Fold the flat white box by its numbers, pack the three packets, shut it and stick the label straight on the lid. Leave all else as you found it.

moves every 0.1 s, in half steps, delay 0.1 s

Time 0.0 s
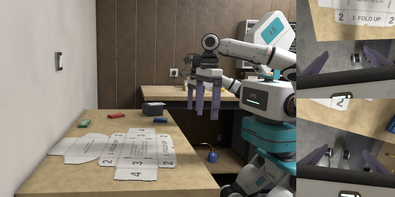C510 R563574553500600500481500598128e582518625 L556555465500600500481500598128e627507448

hold
B500500503
B500500511
B500500522
R500500498 L500500498 B501500533
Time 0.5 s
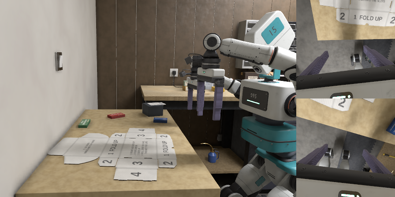C510 R563574551500600500479500598128e581518624 L558555463500600500479500598128e628507448

B501500543
L500500498 B501500552
R500500498 L502500499 B500500560
B500500567
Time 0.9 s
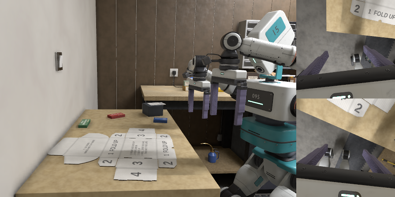C510 R564574535500600500466500594128e572518611 L572555447500600500465500594128e642507443

B501500572
B501500575
L500500500 B501500577
B501500578
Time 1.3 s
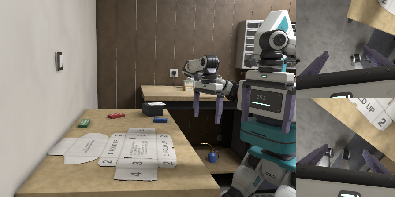C510 R571574511500600500446500584128e562518588 L598555427500600500445500584128e666507438

B501500577
B501500574
B501500570
B501500564
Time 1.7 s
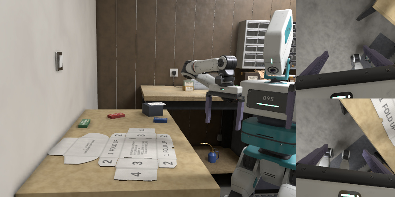C510 R583574488500600500428500569128e556518561 L628555413500600500427500569128e693507439

B501500557
B501500549
B500500540
B500500530
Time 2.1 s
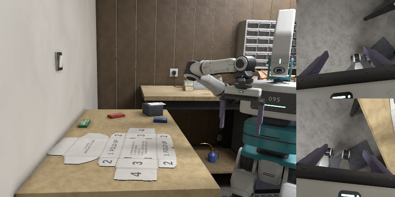C510 R595574474500600500417500556128e557518540 L652555407500600500417500556128e712507445

R500500502 L498500501 B500500519
R498500501 B501500508
B507500501
L498500500 B519500499
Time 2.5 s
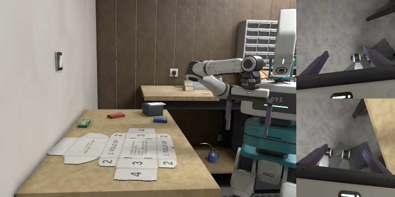C510 R598574470500600500415500552128e557518532 L659555406500600500414500552128e719507447

B533500499
B546500500
B554500500
B559500500
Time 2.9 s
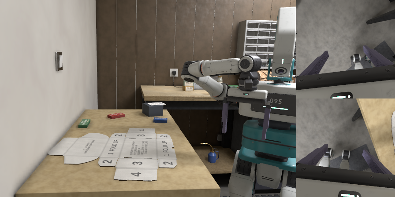C510 R590574457500600500415500552128e550518522 L650555393500600500414500552128e712507436

B559500500
B556500500
B548500500
B537500500
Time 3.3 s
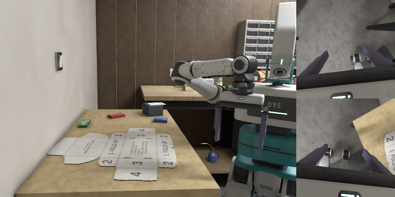C510 R576574435500600500415500552128e537518500 L637555371500600500415500552128e698507414

B524500500
B510500499
B501500495
B499500488
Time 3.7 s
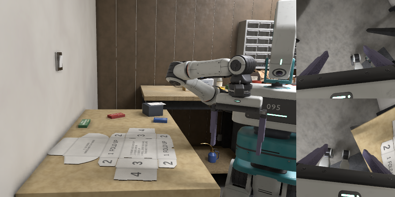C510 R572574428500600500415500552128e531518490 L632556363500600500415500552128e692507404

B500500478
R498502500 B500500468
R498500501 L498500501 B500500458
L498498501 B500500450
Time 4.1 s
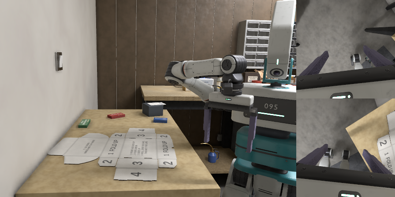C510 R566574434500600500419500559128e530518497 L621555365500600500419500559128e686507402

R498500501 B501500443
B501500436
L498500501 B500500431
B500500426
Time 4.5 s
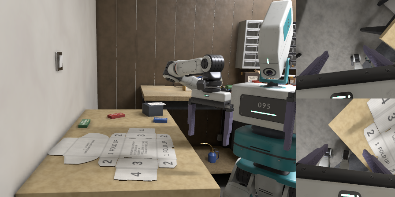C510 R553574450500600500431500573128e530518518 L595555372500600500431500572128e666507396

B500500423
B500500421
B500500421
B500500421
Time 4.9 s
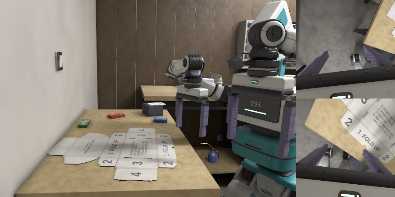C510 R542574474500600500450500587128e535518545 L564555388500600500450500587128e639507395

B500500423
B500500426
B500500430
B500500435
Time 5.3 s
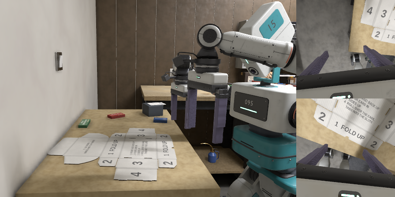C510 R536574499500600500472500596128e546518570 L538555411500600500471500596128e612507400

B500500442
L500500498 B500500450
B500500457
B500500466
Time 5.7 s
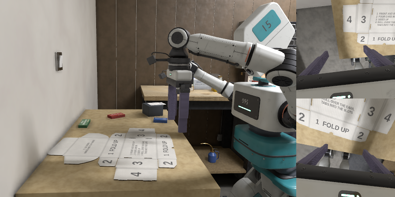C510 R536574518500600500488500599128e559518587 L523555431500600500488500599128e593507408

R500500498 B500500475
L502500499 B500500485
L503500497
hold
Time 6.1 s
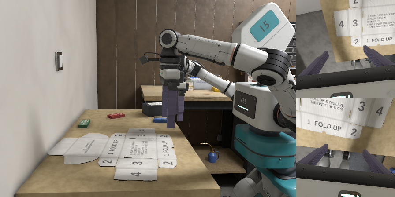C510 R537574525500600500495500600128e565518593 L518555439500600500495500600128e585507412

hold
hold
R498500500498502500460
R485506492495514495460 L502504507502494500500
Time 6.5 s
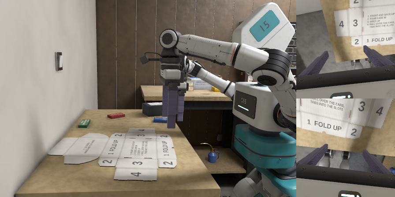C510 R537574525500600500495500600128e565518593 L518555438500600500495500600128e586507412

R467512484490528489460 L506508516503488503500
R447520472484544482500 L510514527505482505500
R432524467479558478500 L512516534505476505500
R425526463477562478460 L512518536505474505500
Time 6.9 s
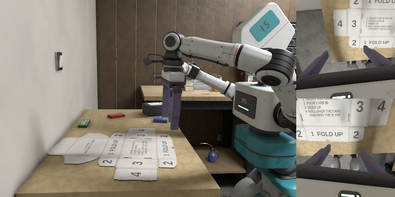C510 R528577520510599489521508597096e562522591 L520557443497600503484497599128e587507410

R422526464477564478460 L512518534507474506500
R423526462477564478468 L514518534507474506500
R420524464477564478500 L514518534506474508500
R420524466477564478500 L514518534506474508500
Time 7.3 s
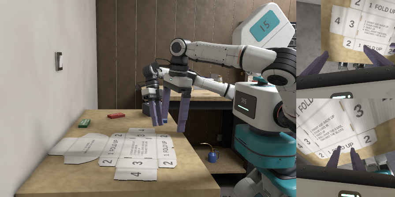C510 R511583513516593466566515574035e557531585 L523561450492600505465492593128e590507407

R420524466477566478500 L515516532509474506500e518490492
R420526466477566478500 L515516531507474506500
R419526468477564478500 L517518531507474506500
R424530467479560478500 L517518531507474506500
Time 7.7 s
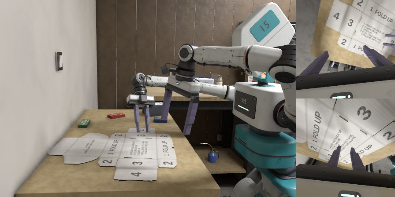C510 R494588506510582444595509531035e554540578 L526565458485599508447485584128e594505405

R434532467480552483500 L517518529507474506500
R457540473488532491500 L517518529507474506500
R481544479495514497500 L517518531507474506500
R494538482 L517516529507474506500
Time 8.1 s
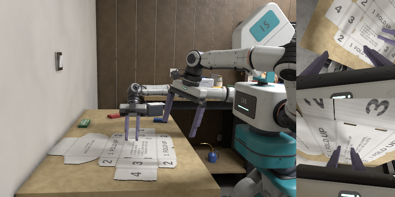C510 R483597500500575433600500500035e553548572 L530569464479597509433479571128e597503404

R499526487 L519516530507474506500
R503514495 L522518528507474506500
R509514496 L520520528507474506500
R517514496 L518520527507474506500e502494507
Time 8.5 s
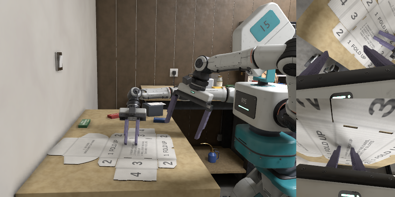C510 R482600498499574432600500498035e553551571 L535573470472596509421472555128e599500405

R528514497e502492540 L520518526507474506500e502492509
R540516498 L522518526507474506500e502486515
R550516498 L524518527506472508500e498488516
R552516499 L524518527507472506500e492494515
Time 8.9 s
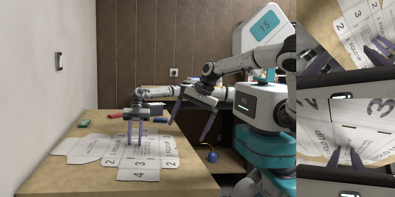C510 R487599498498573432600501498035e553549579 L539577476465594507413465536128e600498408

R554516499 L522518526507474506500e495490521
R556516499 L524518527507474506500e500480533
R558516500 L526520527507474506500
R555516501 L525524525507476506500
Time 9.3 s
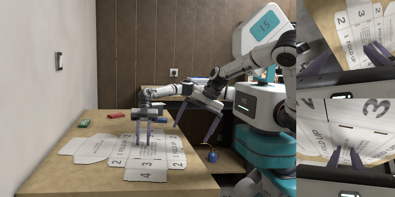C510 R497599497498573432600501497035e556547590 L545581482460591504410460516128e599495413

R553516501 L522528520505478505500e489490536
R556516499 L515532514503484503500e476506523
R556516499 L508536508502492500500e473510516
R555516501 L503532503
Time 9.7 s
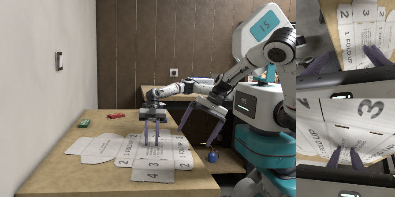C510 R507599497498573432600501497035e558545598 L549588486456590501410456502128e597492421

R555516501 L502522500
R546516499 L500512500
R535516500
R525516500
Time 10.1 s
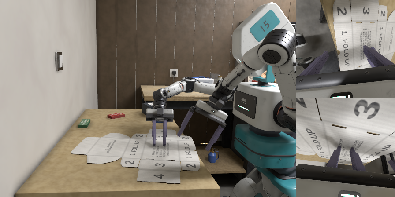C510 R515599497498573432600501498035e561543603 L550592486456590501410456502128e594493423

hold
hold
hold
R514516501
R520516501
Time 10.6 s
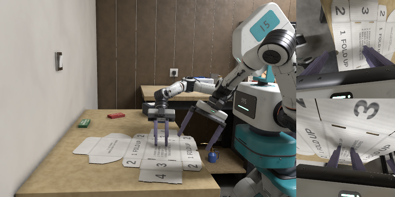C510 R516600497498573432600500498035e561543603 L550592486456590501410456502128e594493423

R529516499
R537516499
R535516499
R527516499
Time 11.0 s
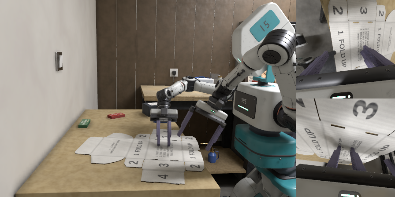C510 R520599497498573432600501498035e562542605 L550592486456590501410456502128e594493423

R518516500
hold
hold
hold
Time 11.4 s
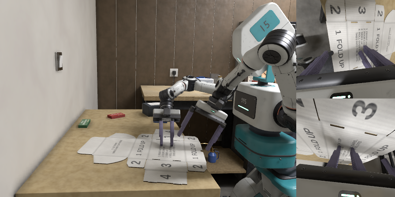C510 R523600496498573432600501498035e563541606 L550592486456590501410456502128e594493423

L496508491500504500500
L492516482500508500500
L487526476500512500500
L483536475500512500500
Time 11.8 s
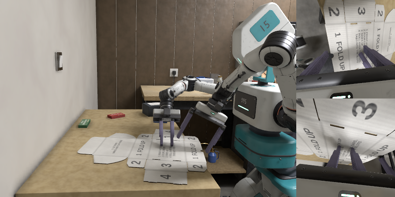C510 R523600497498573432600500498035e563541606 L548594484456590502410456505128e594495420

L477544486500508500500
L474544498
L481510503502500500500e493504504
L489468501504500499500e520492486
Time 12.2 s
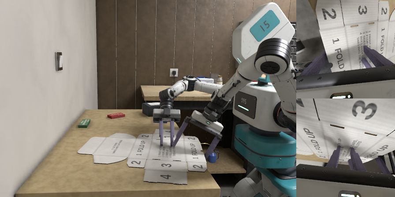C510 R523600497498573432600500498035e563541606 L544603481457590505411457510128e589500418

L491446502509504498500e532496465
L483442504513506497500
L469444509521510489500
L456448510526512478500
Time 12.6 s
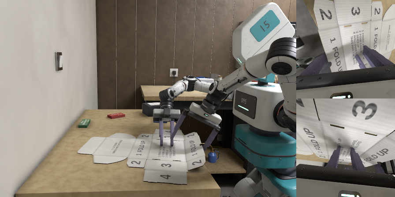C510 R523600496498573432600501498035e563541606 L541592482460591513410458510128e594500411

L446466509527510467500
L440484510525508457500
L440500508522504454500
L441510506517502457500
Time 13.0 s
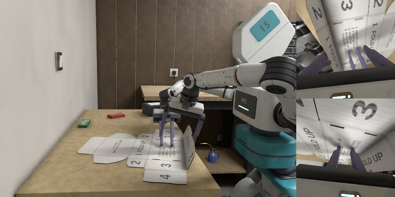C510 R523600496498573432600501498035e563541606 L530586484488594532402484510128e588512404

L438516501509502473500
L435520498
L437532497
L447546499
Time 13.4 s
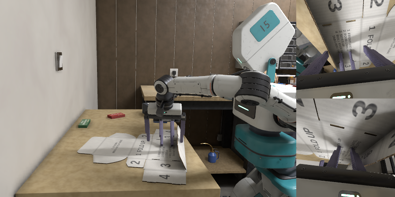C510 R523600496498573432600501498035e563541606 L518590485506593537401502511128e575522413

L455556499e481524520
R510512500 L461564499e490518508
R507498512 L481532495
R505480528504500499540 L504498493
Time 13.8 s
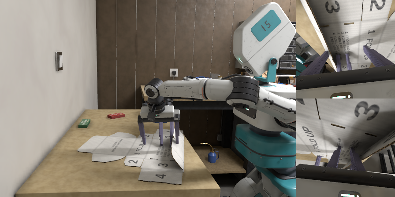C510 R523599497499573432600500498033e563542606 L515592485513592538401509512128e570526420

R499452547501504496540 L537482491
R487430561494512492540 L568474492500500515460
R475442568483528477540 L584492492502500509460
R467460566474542463540 L591506492501500504460e556478442
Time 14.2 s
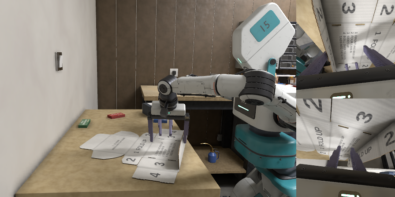C510 R521589508498571430599494491046e567540613 L525589483505593537401501511128e576521411

R464470561471546458540 L584510492500500500460
R465472559471548458524e538516545 L567510494500500500460
R465476557469548457500e541516543 L536512497500500500460
R465476557469548457500e540516539 L509510498500500498460
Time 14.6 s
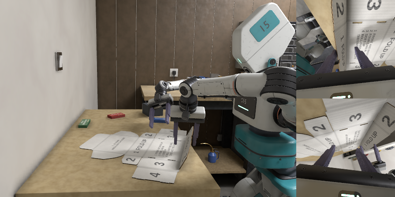C510 R514582522491555417583459463081e576544624 L541591482503593537401499510055e587518400

R463476557471548458500e539514534 L498508500500500498460
R463476557471548458500e541510533 L498504500500500498474
R466474555471548460500e544502532
R465476557471548458500
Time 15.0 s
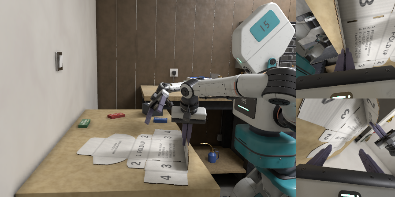C510 R506576534475541412548427452100e586547632 L541591482503592538401499510003e587519399

R466476555469548457500 L502506500498502500500
R464476553471546460500
R472480545477536468500
R480486532485526478500
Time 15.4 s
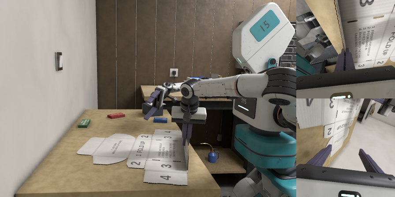C510 R499571546455532416507408461100e594547638 L541591482503592538401499510003e587519399

R490494516493514488500
R497500503
R498500500500500500500
hold
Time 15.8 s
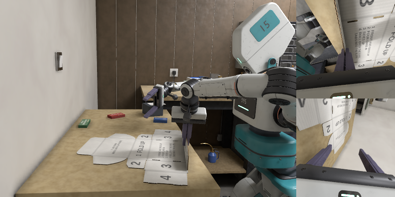C510 R497570550451532419496406466100e597546639 L541591482503592538401499510003e587519399

hold
R500502500
R497506497 L504500501499502498500
R490510489500498500500 L508490500500500498500
R481520479500496500500 L516470502504498499500
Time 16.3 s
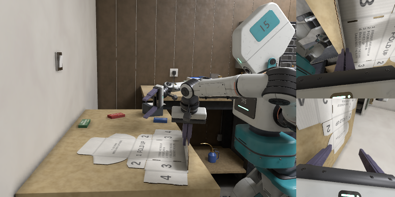C510 R496570549451531419496406466100e596546639 L542591482504592538401500510003e587519399

R469532468500494500500 L524448502509496498500
R460542461500492500500 L529438501513494499500
R455544458500492500500 L529436501513494499500
R459538449500494500500 L525444500511496499500
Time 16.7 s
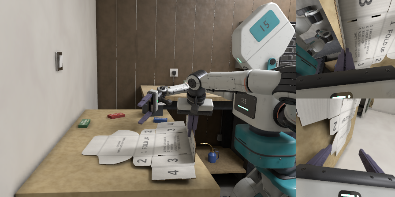C510 R489578542455532416498406466100e587548633 L547580482502590544400499507003e593517395

R467526434 L518458502507496498500e521492491
R474518423 L510476500505498497500e514492495
R474514421
R472514423 L500500500
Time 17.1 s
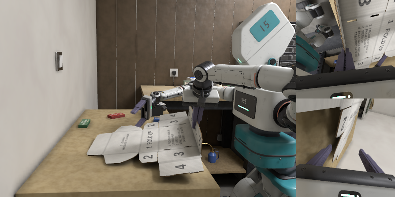C510 R482583527457531415499406466100e575551624 L550572482502588548400500504003e597516392

R472514423
R469510424 L500506500
R466506423 L500518500498500500500
R471502441 L500538500494500500500
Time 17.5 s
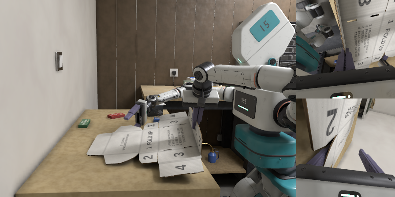C510 R475586510457532415499406466100e565553612 L550573482502588548400500504003e597516392

R488500472 L501560502489502501500
L501572502487504501540
L502578500486502499540e474500520
R500500500 L502560499488502499540
